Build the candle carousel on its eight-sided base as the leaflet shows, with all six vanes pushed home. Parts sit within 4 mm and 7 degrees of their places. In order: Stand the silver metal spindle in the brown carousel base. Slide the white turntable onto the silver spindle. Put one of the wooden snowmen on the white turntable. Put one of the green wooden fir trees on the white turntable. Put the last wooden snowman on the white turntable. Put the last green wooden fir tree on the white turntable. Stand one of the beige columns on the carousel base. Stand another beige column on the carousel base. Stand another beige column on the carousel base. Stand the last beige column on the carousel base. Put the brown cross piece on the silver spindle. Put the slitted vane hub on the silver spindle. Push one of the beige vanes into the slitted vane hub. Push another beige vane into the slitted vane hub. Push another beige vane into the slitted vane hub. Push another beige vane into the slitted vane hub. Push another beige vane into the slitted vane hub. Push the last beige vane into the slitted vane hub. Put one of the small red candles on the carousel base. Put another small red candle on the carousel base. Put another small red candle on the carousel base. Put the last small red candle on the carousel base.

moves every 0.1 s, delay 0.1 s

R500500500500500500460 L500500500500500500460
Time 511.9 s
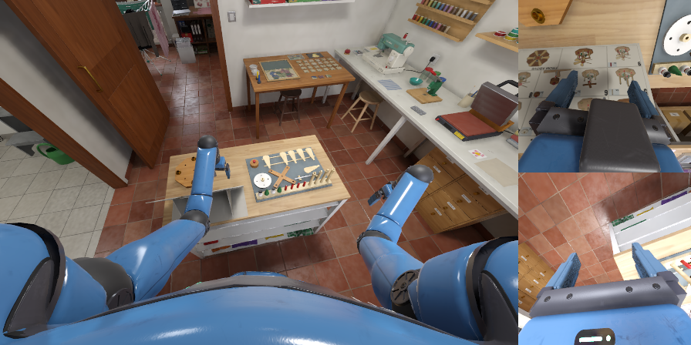C556 R641687333500600500400500502094e588641275 L447687370500600500600500498094e447641291

R496503497500498501460 L494499498500502502460
R489507492499496501460 L486498496500505504460
R480514486497493502500 L473496492500510508500
R471519480496490503460 L461493488499514512460
R464522475496489503470 L453489486497517514460
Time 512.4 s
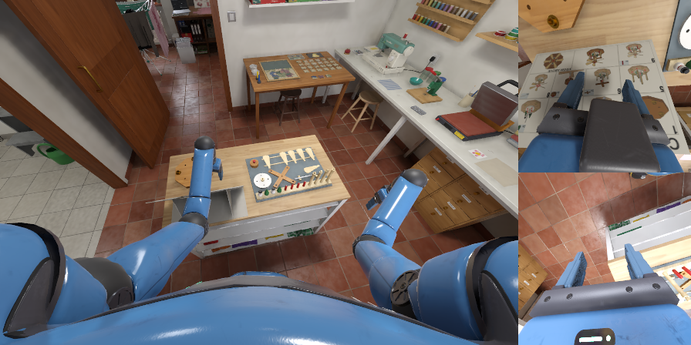C556 R633693328497600496400497491055e582646270 L436686367488599500598512484057e445643288

R461523473496489503500 L450487485495518515465
R460523472496490502500 L448485485493518515500
R460521471496491501500 L448484485491517514500
R459519471496492501500 L450483485490516513500
R459516471496493501500 L450482485489516512500
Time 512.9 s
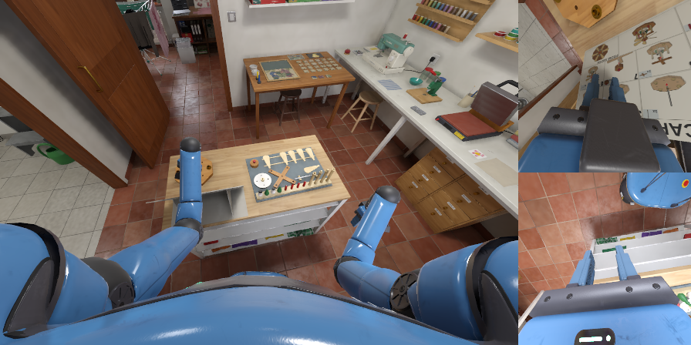C556 R611705312495599488404492473040e566654255 L408678359463593495581530450022e440645285

R459513469496493500500 L450481484488515511500
R459512467496494500500 L450480484486514510500
R459509466497495501500 L451480484485513509500
R460506466497495501500 L452480484485512508500
R461503464496495500500 L452479485484511507500
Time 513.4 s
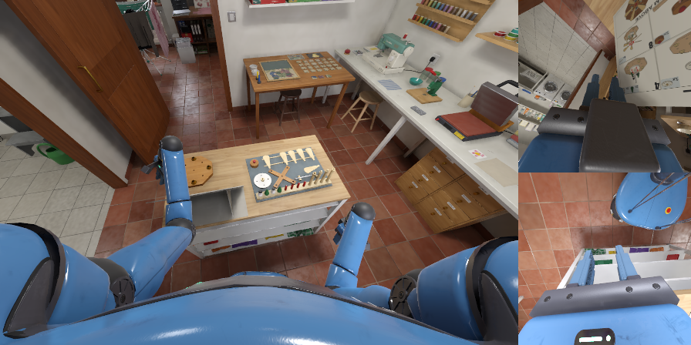C556 R589711294497598481408490463040e552656235 L381667350445582485560525424022e434644285

R463501462496495500500 L452479485483510506500
R465499460496495501500 L454481484484509504500
R467497459496495501500 L457482485485508502500
R469495457497495501500 L466485487487506502500
R471494455497494502500 L477489491491504501500
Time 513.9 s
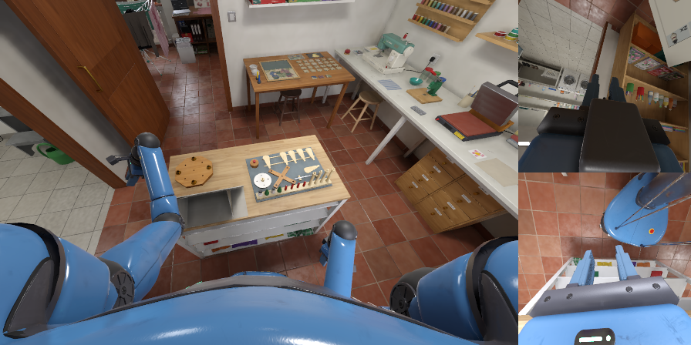C556 R570710272499597475412488455040e545651211 L358657341437572471545504411022e426640289

R473494454496494502500 L487494495495502500500
R476493453496494502500 L496497499498501501500
R479493453496494503500 L500499500
R482493455496494503500 L501500500500500500500
R486495463497495503500
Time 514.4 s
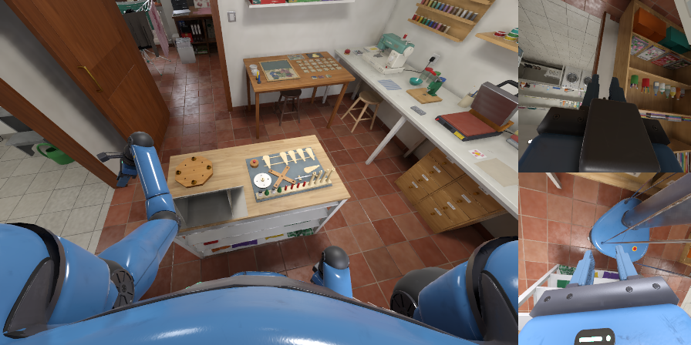C556 R557706246499595468418481446040e548639186 L354656340436571469544500410022e424639289

R490496474498497502500
R495498486499498501500
R498499495
hold
hold
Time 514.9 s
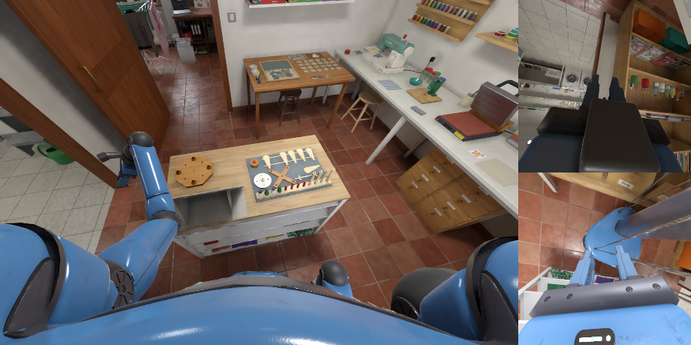C556 R554705239499594466421479443040e552635180 L354656340437571469544500410022e424639289

hold
B501498500
B503492502
B505483503
B508474504
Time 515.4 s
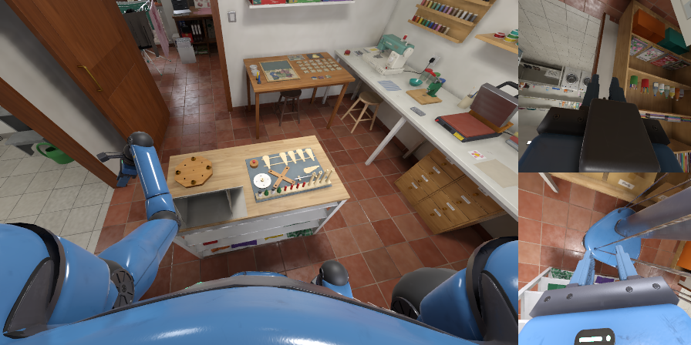C556 R555705239499594466420479443040e554635180 L355656340437571469544500410022e426639290

B511467506
B514460508
B516453508
B518448509
B520444510
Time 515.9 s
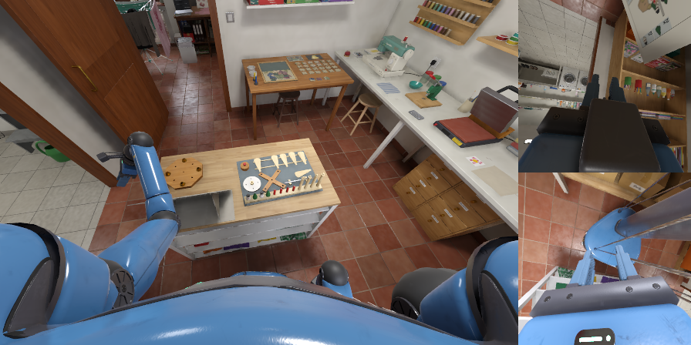C556 R554705239499594466420479443040e553635180 L355656340437571469544500410022e424639290

B521440511
B521437511
B522436512
B523435512
B522435512
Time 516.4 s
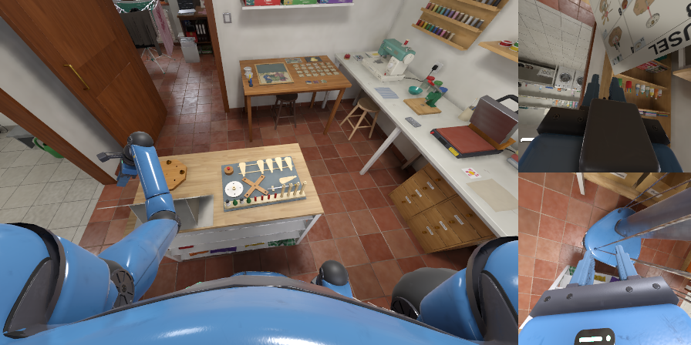C556 R554705239499594466420478443040e552635180 L354656340436571469544500410022e424639290

B521437511
B521440511
B520444510
B517449509
B515455508
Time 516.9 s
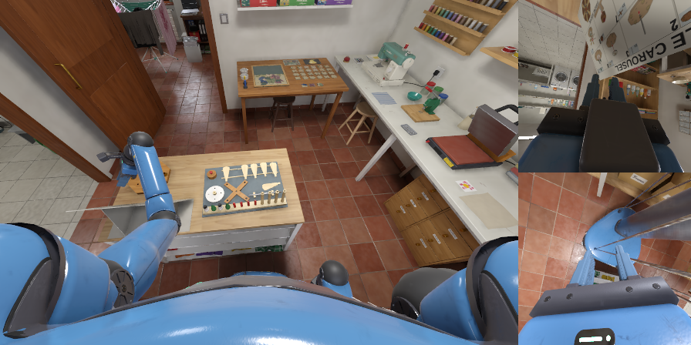C556 R554705238498594466421478443040e551635180 L354656340436571469544500410022e423639289

R499500499500500500500 B513461507
B511468506
B508476504
B505484503
B503492502
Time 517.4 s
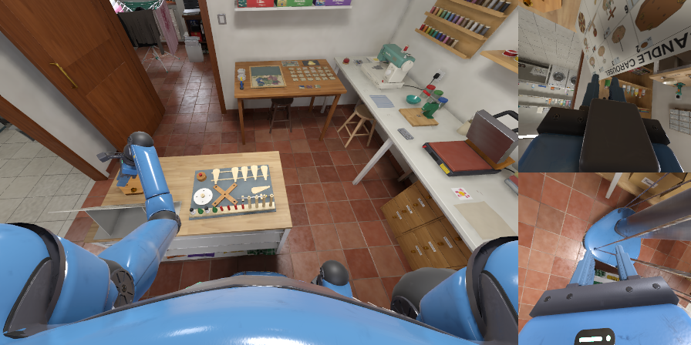C556 R554705238498594466421478443040e550635180 L354655340436571469544500410022e423639289

B501496502
B500493505
B500486510
B501478515
B501471520
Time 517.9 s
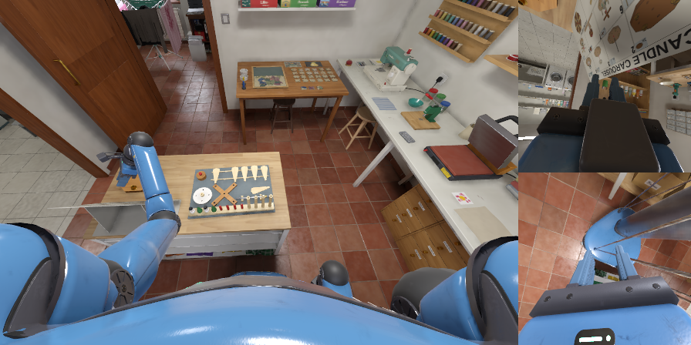C556 R556705239499594466420479443040e554635180 L355657340437571469544500410022e426639290

B501465524
R502500500 B501459528
B502454532
B502450536
B503446539
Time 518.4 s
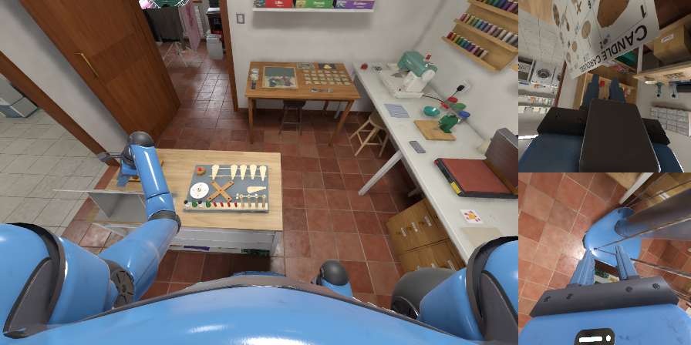C556 R555705239499594466420478443040e549635180 L355656340437571469544500410022e423639291

B503443541
B503441542
B503439542
B503438543
B503438544
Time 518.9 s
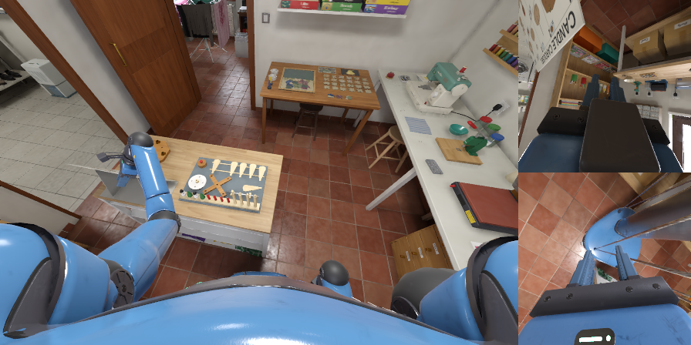C556 R554705239498594466421478443040e547635180 L354656340436571469544500410022e421639291

B503439543
B503441542
B503444540
B503447538
B502451534
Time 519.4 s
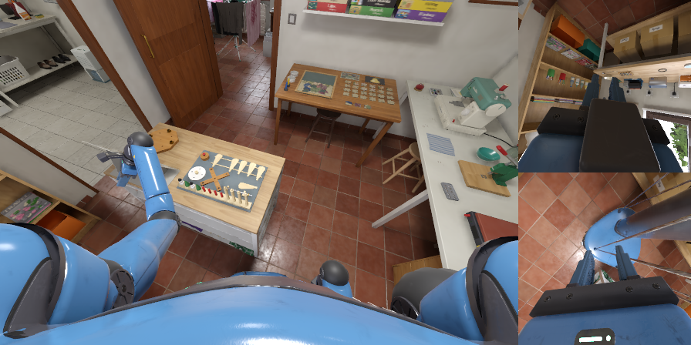C556 R554705239498594466421478443040e551635180 L354656340436571469544500410022e423639290

B502456531
B502461528
B501466524
B500473519
B500480514
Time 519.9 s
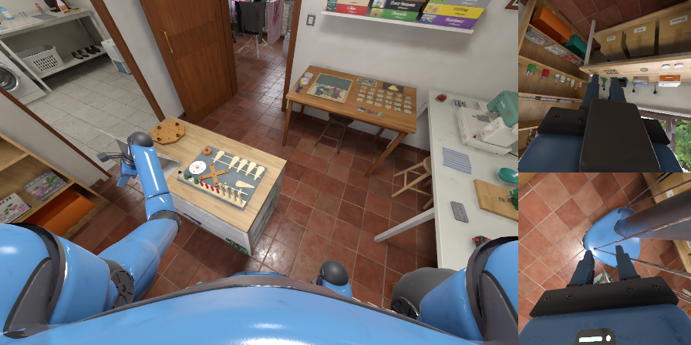C556 R554705239498594466421478443040e551635180 L354656340436571469544500410022e423639289

B501487510
B500493505
B501496503
B503492506
B507485512
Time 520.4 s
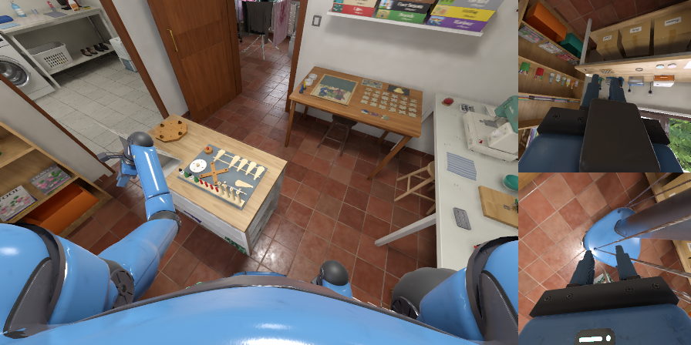C556 R555705239499594466420478443040e553635180 L355656340437571469544500410022e425639290

B510477517
B513470522
B515463528
B518457533
B521453537
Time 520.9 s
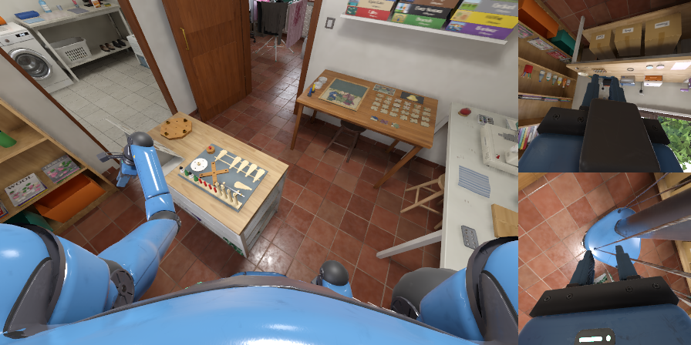C556 R554705239498594466421478443040e552635180 L354656340437571469544500410022e424639290

B524449540
B526445543
B527441546
B528438548
B529437549
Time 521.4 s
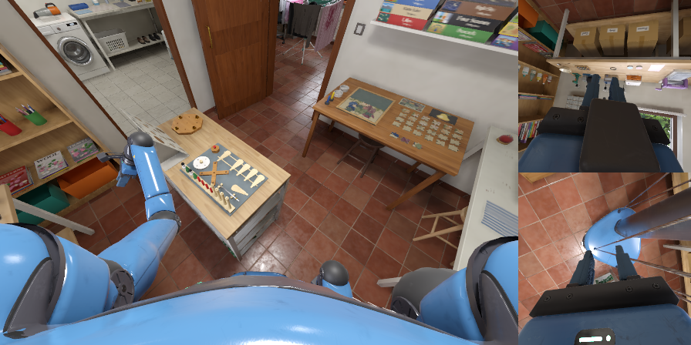C556 R554705239498594466421478443040e552635180 L355656340437571469544500410022e424639289

B529436550
B529437550
B529438549
B528440547
B526442545
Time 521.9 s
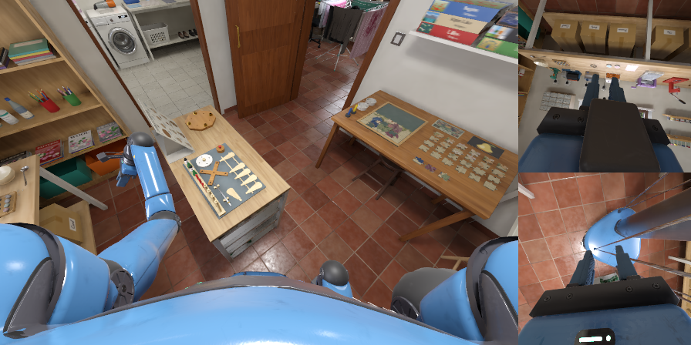C556 R554705239498594466421478443040e551635180 L354656340437571469544500410022e424639289

B524446543
B522450540
B520455535
B518460530
B515466526
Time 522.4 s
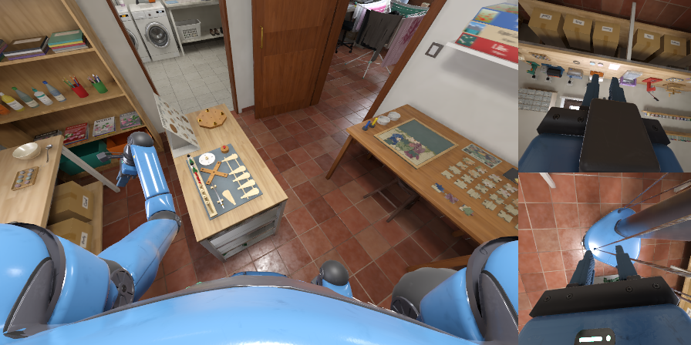C556 R554705239498594466421478443040e551635180 L354655340436571469544500410022e423639289

B511473521
B508481516
B505488510
B502494504
B501495502
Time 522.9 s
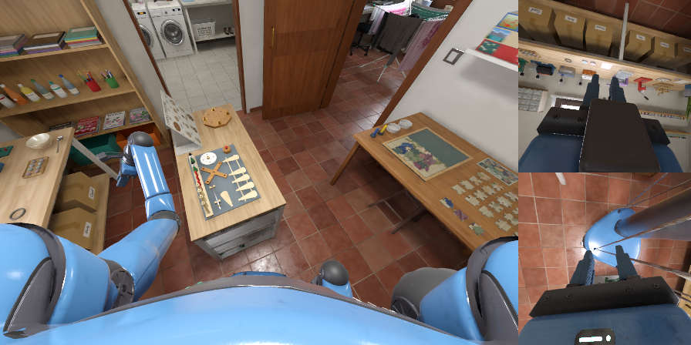C556 R554705239498594466421478443040e551635180 L354656340436571469544500410022e423639289

B503490505
B507482510
B510474515
B512466518
B514459522
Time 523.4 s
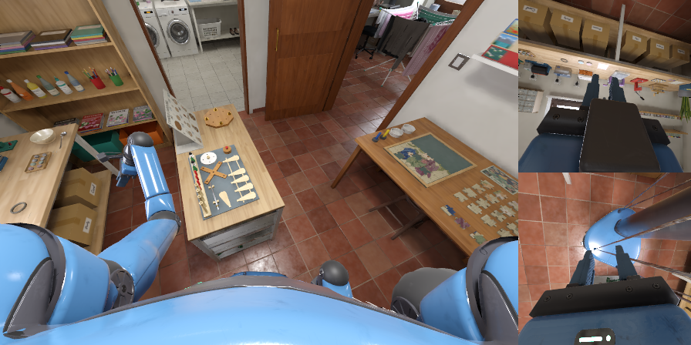C556 R555705239499594466420478443040e553635180 L355656340437571469544500410022e425639289

B517453525
B519449528
B520445531
B522441534
B523438535
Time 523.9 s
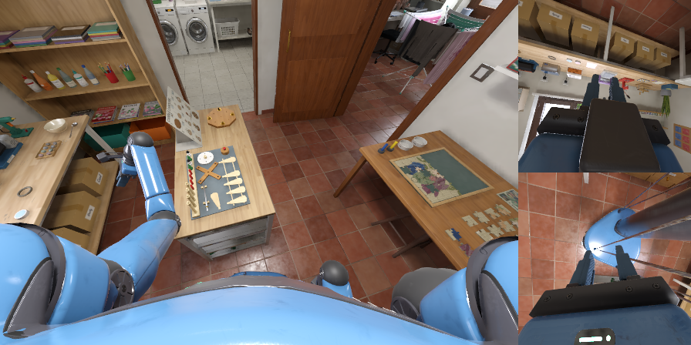C556 R555705239499594466420478443040e552635181 L355656340437571469544500410022e425639290

B524436535
B524435536
B524435536
B523436535
B523438534
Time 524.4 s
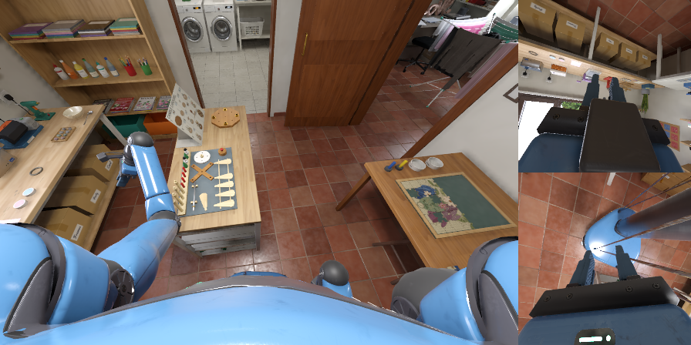C556 R554705239498594466421478443040e551635180 L354656340436571469544500410022e423639289

B522442533
B520446530
B518450528
B516456525
B513462521
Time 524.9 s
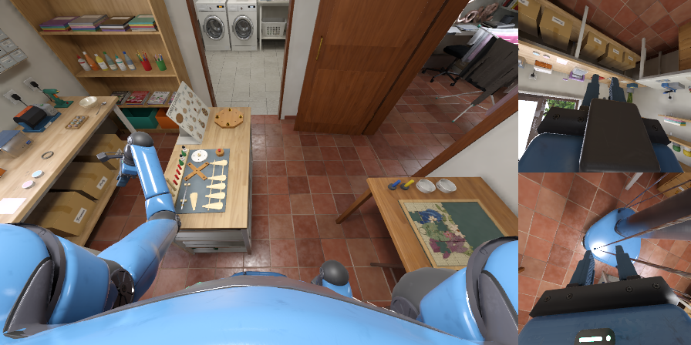C556 R554705238498594466421478443040e551635180 L354656340436571469544500410022e423639289

B511469517
B508476513
B505484509
B503492504
B502496503
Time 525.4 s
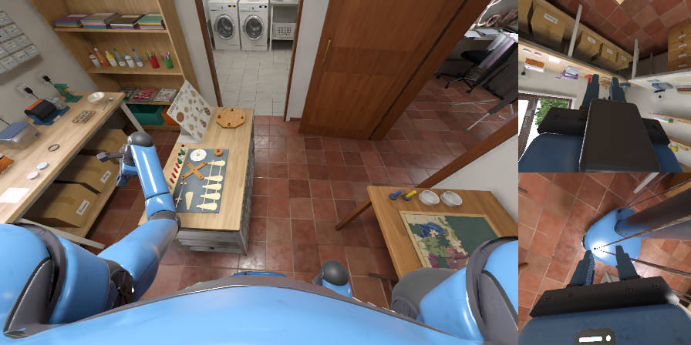C556 R554705238498594466421478443040e550635180 L354655340436571469544500410022e423639289

B504492508
B507484517
B512475525
B516467532
B520459539
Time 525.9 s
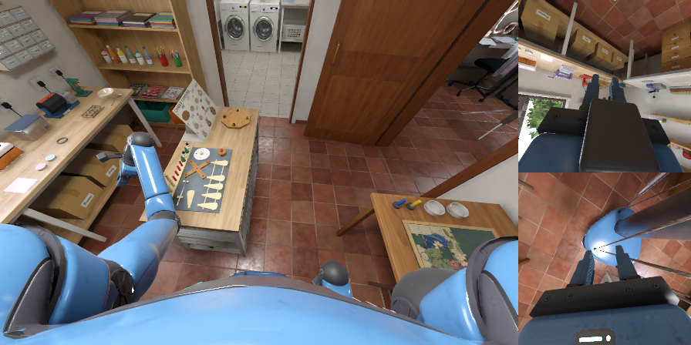C555 R555705239499594466420479443040e553635181 L355656340437571469544500410022e425639290

B522454546
B525449552
B528446556
B530443559
B531441561
